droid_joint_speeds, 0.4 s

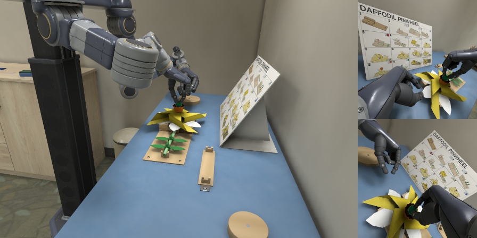R joints 25 77 -97 121 39 -79 75, 381 8 897, 1 1 -100, 90 43 1, 0, tips 15 36 124, 16 58 125, 7 44 75, -10 40 66, -21 39 60. L joints 60 8 -31 108 67 -101 -4, 383 161 886, -21 -76 -62, -96 27 0, 1, tips 15 -35 125, 16 -58 125, 7 -44 74, -10 -40 66, -21 -39 59. Torso joints 540. Base. Camera 517 -838 1182, -14 91 -39, 99 17 3

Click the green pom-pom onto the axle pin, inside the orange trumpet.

[0.02, -0.04, -0.06, -0.03, -0.06, 0.04, 0.00, 1.00, 0.000, 0.000, 0.000, -0.002, -0.002, 0.000, 0.000, 0.000, 0.000, 0.000, 0.000, 0.000, 0.000, 0.000, 0.000, -0.01, 0.01, 0.00, -0.01, 0.00, 0.01, 0.01, 0.98, 0.000, 0.000, 0.000, 0.000, 0.000, 0.000, 0.000, 0.000, 0.000, 0.000, 0.000, 0.000, 0.000, 0.000, 0.000, -0.001, 0.000, 0.000, 0.000]
